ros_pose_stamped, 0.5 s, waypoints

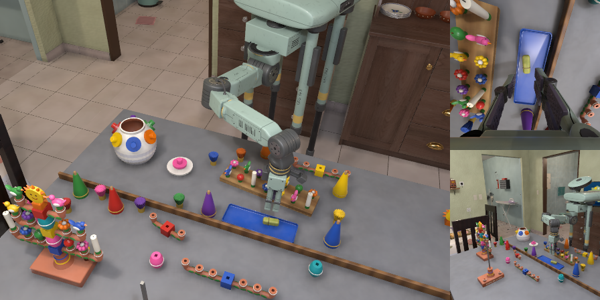R 687 379 118, -1 -2 -100, 90 44 -2, 36. Base. Camera 1468 773 1085, -60 -45 -66, -63 78 3
pose: {position: {x: 0.6872, y: 0.3793, z: 0.1177}, orientation: {x: 0.531, y: 0.847, z: -0.011, w: 0.002}}
gripper: {position: 0.0361}
base: {forward: 0.0000, left: 0.0000, turn_left: 0.000}

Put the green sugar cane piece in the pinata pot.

pose: {position: {x: 0.6886, y: 0.3831, z: 0.0320}, orientation: {x: 0.512, y: 0.859, z: 0.003, w: 0.000}}
base: {forward: -0.0002, left: 0.0000, turn_left: 0.000}
